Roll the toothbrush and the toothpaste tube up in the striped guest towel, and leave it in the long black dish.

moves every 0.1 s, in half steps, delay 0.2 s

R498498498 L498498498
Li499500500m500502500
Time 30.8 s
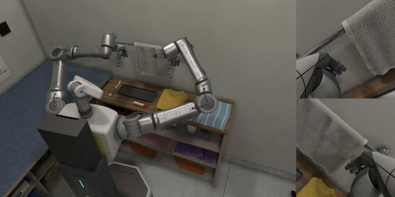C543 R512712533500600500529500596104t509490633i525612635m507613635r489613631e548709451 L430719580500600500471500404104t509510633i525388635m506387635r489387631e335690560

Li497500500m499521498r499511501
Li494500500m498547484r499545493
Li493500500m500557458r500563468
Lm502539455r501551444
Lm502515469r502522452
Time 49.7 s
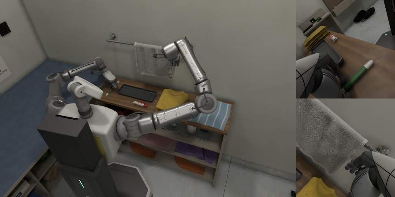C543 R512712533500600500529500596104t509490633i525612635m507613635r489613631e548709451 L397791592500600500422500562012t516469622i518429624m507453580r489456571e308740560

Lt501496500i500504500
Lt501496500i500504500
Lt501496500i500504500
Lt500496501i500504501
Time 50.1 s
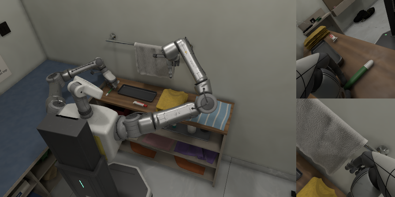C543 R512712533500600500529500596104t509490633i525612635m507613635r489613631e548709451 L397791592500600500422500562004t517463622i519434623m507453580r489456571e308740560

Lt501496500i500499500
Lt500499499i500502499
Lt500497498i501504498m500500497r500500497
hold
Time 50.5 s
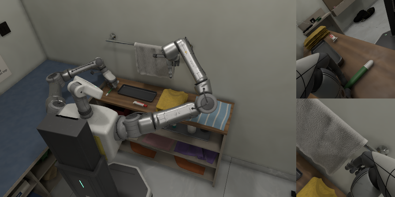C543 R512712533500600500529500596104t509490633i525612635m507613635r489613631e548709452 L396791592500600500422500562000t518461623i519435623m507453580r489456571e308740560

L498498498t500496499i501504499m500500496r500500497
L498492498t500496499m500500497r500500497
L498482500t500496499i500504499m500500497r500500497
L498466500t500495498i500505498m500500497r500499497
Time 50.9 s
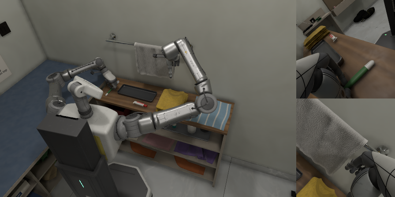C543 R512712533500600500529500596104t509490633i525612635m507613635r489613631e548709451 L396791592500600500422500562000t518460622i519437623m507453575r489456567e308740560

L498452496t500496499m500500497r500499497
L496440486m500500497r500499497
L489432476t500498500i500502500m500500497r500499497
L487430472t499502502i499497503m500500509r500501508e482464495
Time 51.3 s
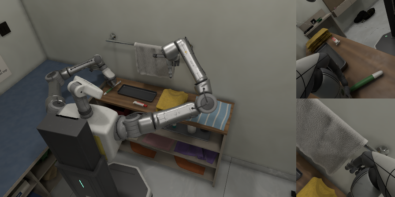C543 R512712533500600500529500596104t509490633i525612635m507613635r489613631e548709451 L396784591500600500422500562000t519456621i520441621m507453572r489455564e308737560

L491456480500500500500t500499501i500501502e488472496
Lt500497501i500503501
Li501505500
Lt500498499i500502499
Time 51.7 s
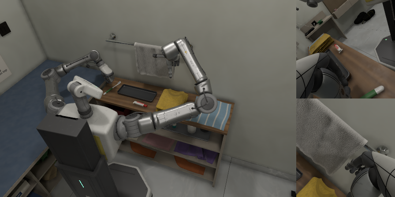C543 R512712533500600500529500596104t509490633i525612635m507613635r489613631e548709451 L394772587500600501422499562000t519456622i519441624m507453580r489456571e304730559

L498498498t501496499i501504498m500500498r500500498
Lm500500496r500500497
Lr500500497
Lr500500497
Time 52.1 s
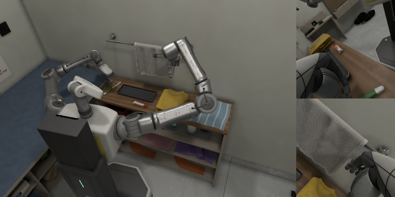C543 R512712533500600500529500596104t509490633i525612635m507613635r489613631e548709451 L394772587500600500422499562000t519455622i520442624m507453579r489456570e304730559

L498510502t500500499i500501499m500500499r500500499
L498526506500502500500t499508500i499494500m500500501r500500502
L496544508500504500500t497515500i498487499m500500502r500500504
L496556510500506498500t498515500i498487500
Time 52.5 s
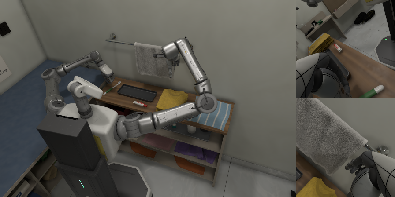C543 R512712533500600500529500596104t509490633i525612635m507613635r489613631e548709451 L394775588499600500422499562000t518457622i520441624m507453576r489456568e305731559

L498554506m500500502
L498542502m500500502
L498524498i500499500
hold
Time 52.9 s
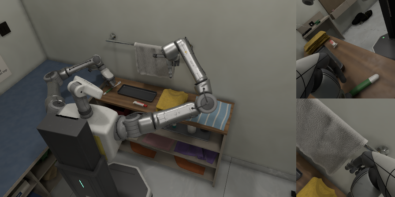C543 R512712533500600500529500596104t509490633i525612635m507613635r489613631e548709451 L394785590500600500424500565014t516471622i518428624m507453579r489456571e306736559

hold
hold
L500502500
L500506498
L498510498
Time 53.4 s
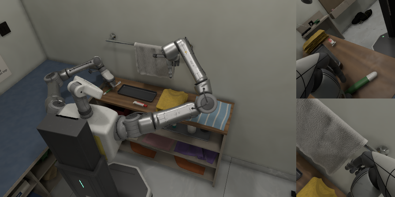C543 R512712533500600500529500596104t509490633i525612635m507613635r489613631e548709451 L394788590500600500424500565015t516471622i518427624m507453580r489456571e306738559

L498510498
L500510498
L500510498
L498510500
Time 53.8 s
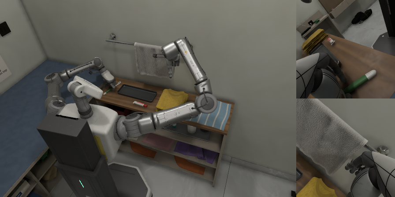C543 R512712533500600500529500596104t509490633i525612635m507613635r489613631e548709451 L394790590500600500424500565015t516471622i518427624m507453580r489456571e306739559

L498510500
L498510498500500502500
L498498500500500500500
L498498500
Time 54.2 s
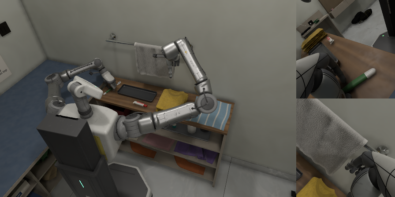C543 R512712533500600500529500596104t509490633i525612635m507613635r489613631e548709451 L394792590500600500424500565015t516472622i518428623m507453580r489456571e306740559

hold
hold
hold
hold
Lt500499500
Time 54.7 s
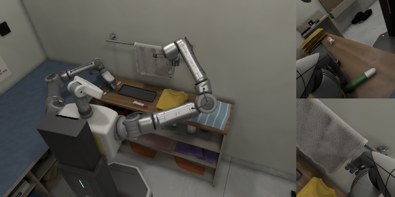C543 R512712533500600500529500596104t509490633i525612635m507613635r489613631e548709451 L394791590500600500424500565015t516472622i518428623m507453580r489456571e306740559

L498500498500500502500t501495500i500504500
hold
L498498498t501495500i501505500
Lt501495500i501504500
Lt501495500i501504500
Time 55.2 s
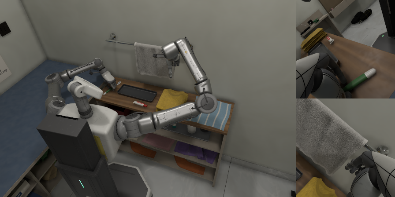C543 R512712533500600500529500596104t509490633i525612635m507613635r489613631e548709451 L394791590500600500424500565009t517467622i518431623m507453580r489456571e306740559

Lt501495500i500504500
Lt501495500i500504500
Lt500499500i500502500
Lt500498499i500502499
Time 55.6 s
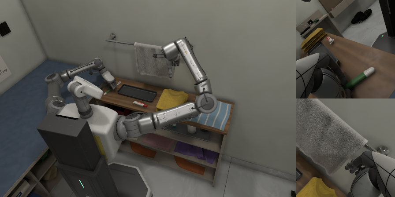C543 R512712533500600500529500596104t509490633i525612635m507613635r489613631e548709451 L394791590499600500424500565002t518462622i519435624m507453580r489456571e306740559

Lt500495498i500504498m500500497r500500497
Lt500495498
L498500498t500495498i501505498m500500496r500500497
Lt500496499m500500497r500500497
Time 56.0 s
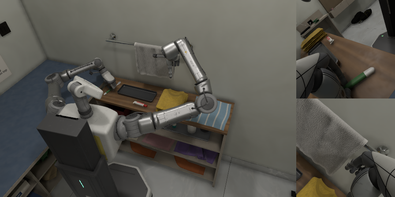C543 R512712533500600500529500596104t509490633i525612635m507613635r489613631e548709451 L394791590500600500424500565000t518461622i519436623m507453578r489456569e306740559

Lt500496499m500500497r500500497
L498498498t500496499m500500497r500499497
L498494498t500496499m500500497r500499497
L498486498
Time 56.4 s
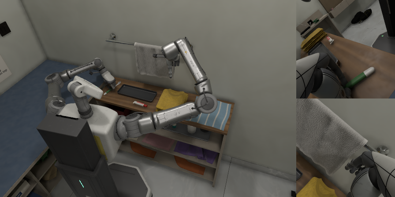C543 R512712533500600500529500596104t509490633i525612635m507613635r489613631e548709451 L394791590500600500424500565000t518460622i519436623m507453574r489456565e306740559

L500480500t500496499m500499498r500499498
L500476500
L498474498t500496499m500499498
L498472498t500496499
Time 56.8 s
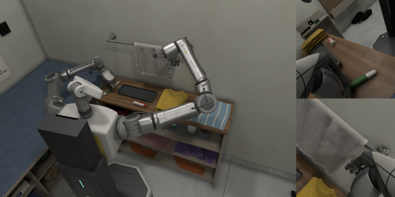C543 R512712533500600500529500596104t509490633i525612635m507613635r489613631e548709451 L394788590500600500424500565000t518460622i519437623m507452571r489455562e306739559

L500478498t500497499i500502500
Lt499502501i499497502m500501506r500502505
Lt500499501i500501502m499501511r500502510
Lt500498501i500503501
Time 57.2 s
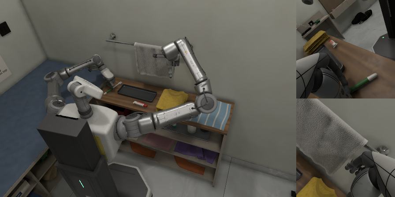C543 R512712533500600500529500596104t509490633i525612635m507613635r489613631e548709451 L394784589499600500424500565000t519456621i519440623m507452571r489455563e306737559

hold
Lt500499500i500501499r500500501
L500498498t500498499i500503498r500500499
L508502500500504500500t500502499i500499499
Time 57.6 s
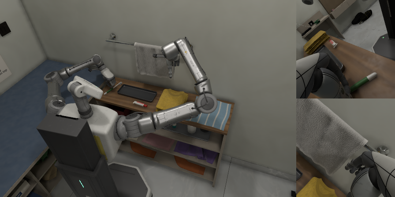C543 R512712533500600500529500596104t509490633i525612635m507613635r489613631e548709451 L394784589499600500424500565000t519455622i519441624m506453580r489456572e306737559

L516506501500506498500t498510500i499492500
L514512502t498514500i499488500r500500501
L506516500500502500500t498512500i499489500
L500510498
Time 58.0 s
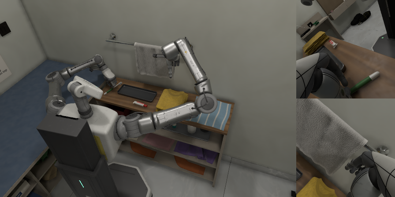C543 R512712533500600500529500596104t509490633i525612635m507613635r489613631e548709451 L397785590500600500425500566000t518461622i519436623m506453580r489456571e308738560

hold
hold
hold
L498504498
L498510498502502500500
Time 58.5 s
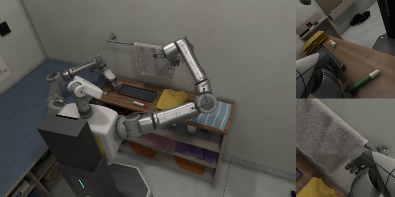C543 R512712533500600500529500596104t509490633i525612635m507613635r489613631e548709451 L397787590500600500426500567014t516470622i518428623m506453580r489456572e310739560

L500512500
L500510500
L500512498
L498510498
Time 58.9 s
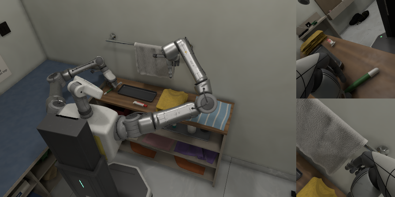C543 R512712533500600500529500596104t509490633i525612635m507613635r489613631e548709451 L397789590500600500426500568014t516470622i518428623m506453580r489456572e310740560

L498506498
hold
hold
hold
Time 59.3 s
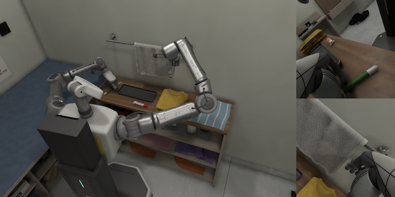C543 R512712533500600500529500596104t509490633i525612635m507613635r489613631e548709451 L397791590500600500426500568014t516470622i518428623m506453580r489456572e310741560

hold
L498500498
hold
L498502500
hold
L500500498i499500501
hold
Li499500501
hold
Lt500497501i500503501
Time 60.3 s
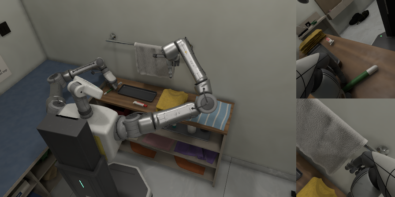C543 R512712533500600500529500596104t509490633i525612635m507613635r489613631e548709451 L397791590500600500426500568013t516470622i518429623m506453580r489456572e310741560

Lt501496500i501504500
Lt501495500i501505500
Lt501495500i501505500
Lt501495500i500504500
Lt501495500i500504500
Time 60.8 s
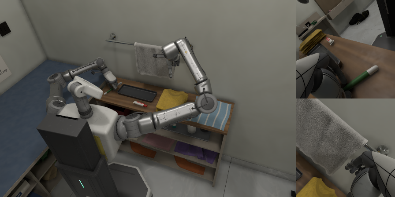C543 R512712533500600500529500596104t509490633i525612635m507613635r489613631e548709451 L398791590500600500426500568007t517466622i519433623m506453580r489456572e310741560

Lt501495500i500504500
Lt501495500i500504500
Lt500500501i500504501
Lt500498499i500502499r500500499
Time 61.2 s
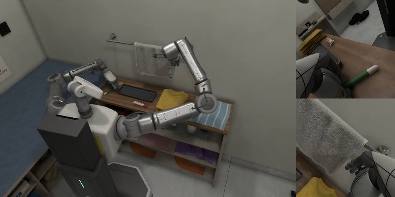C543 R512712533500600500529500596104t509490633i525612635m507613635r489613631e548709451 L397791590500600500426500568000t518459623i519436623m506453580r489456572e310741560

Lt501495498i501504498m500500497r500500497
hold
Lt500494498i500504498m500500497r500500497
Lt500495498m500500497r500500497
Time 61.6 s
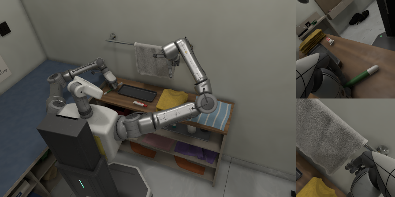C543 R512712533500600500529500596104t509490633i525612635m507613635r489613631e548709451 L397792590500600500426500568000t518459622i519437623m506453578r489456570e310741560

Lm500500497r500500497
Lt500495498m500500497r500499497
Lt500495499m500500497r500499497
L498494498
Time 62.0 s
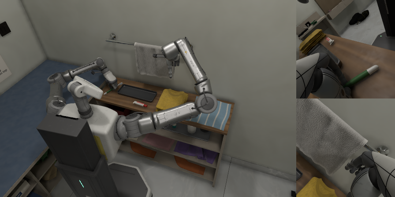C543 R512712533500600500529500596104t509490633i525612635m507613635r489613631e548709451 L397792590500600500426500568000t518459622i519437623m507453574r489456566e310742560

L498488498t500495498m500500497r500499498
L498482500
L498478500
L498476498
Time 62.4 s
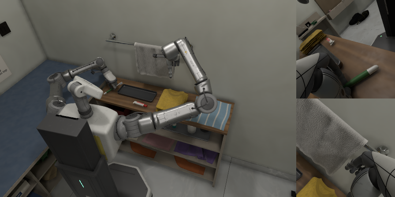C543 R512712533500600500529500596104t509490633i525612635m507613635r489613631e548709451 L397790590500600500426500568000t518459622i519437623m507453571r489455563e310741560

L498474498
L498478498
hold
hold
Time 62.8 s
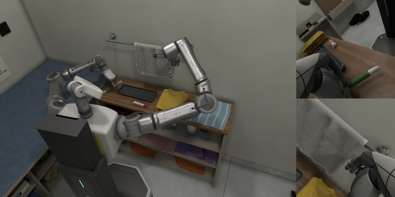C543 R512712533500600500529500596104t509490633i525612635m507613635r489613631e548709451 L397785590500600501426500568000t518458622i519438623m507453570r489454562e310739560

hold
R502516498t500503501i500497501m500497500r500497500 L508486492500494500500
R508536498t501507501i500493501m500493500r500493500 L515472483500486500500
R518562497500498500500t501509500i500490500m500490500r500490500 L525454473500476500500
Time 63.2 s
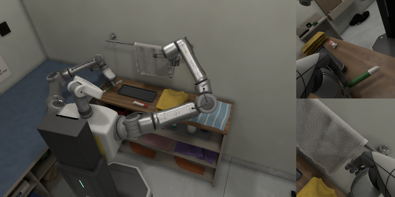C543 R512712533500600500529500596104t509490633i525612635m507613635r489613631e548709451 L397785590500600500426500567000t518458622i519438623m507453570r489454562e310738561

R524582497t502510500i500490499m500490500r500490500 L535442465500468498500
R528596497500498500500t502509500i500491499m500490500r500490500 L543442465500464498500
R528600497t502510500i500491500m500490500r500490500 L545450466500462500500e500468502
R528602497502498500500t502510500i500491500m500489500r500490500 L547464470500462500500t500496499m500499500r500500499
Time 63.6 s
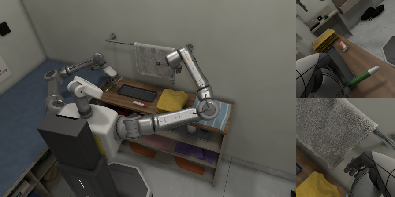C543 R517730533500600500527500596079t511503634i525598635m506599635r489599631e550715440 L405773583500600501412499548000t518458622i519437623m507453570r489454562e307733560

R528600497502498500500t502510500i500490500m500489500r500489500 L547476472500462498500
R526596497500498500500t502510500i500490500m500489500r500489500 L549484476498462498500
R524590497500498500500t502510500i500489500m500489500r500489500 L549492478498462498500
R518570497t502509500i500494500m500495500r500495500 L551496478500462498500
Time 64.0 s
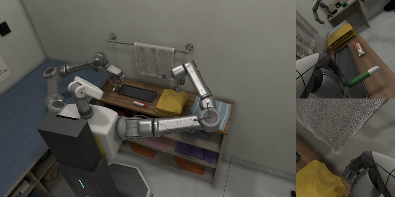C543 R523750533500600500526500597056t513514634i525587635m506587635r489587631e551719432 L415768578499600500403499525000t518458622i519437623m507452570r489454562e308729561

R512546498t500502500i500495500m500495500r500495500 L551496478502462498500t500496499i501505499
R504522498t500502500i500496500 L549496480502462498500t500496499
Ri500499500m500499500 L549496478500462498500t500496498
Rt501514498i499493499m500496499r500499500 L549496478500462500500t500496498
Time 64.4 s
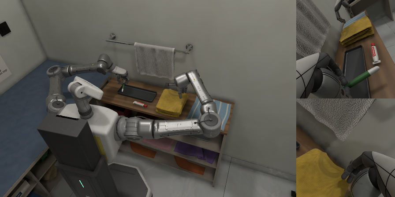C543 R526764533500600500525500597039t514523634i525578635m506578635r489578631e551722427 L426767573500600500400500497000t518458622i519438623m507452570r489454562e313727563

Rt500502500i500499500m500499500 L551496478500462500500t500496498
R498496498500498500500t500505499i500496499m500497499 L551496478500462498500t499495498
Rt499495501i501503501m500501501 L549496480500462498500t499495498
L549494480500462500500t499495498
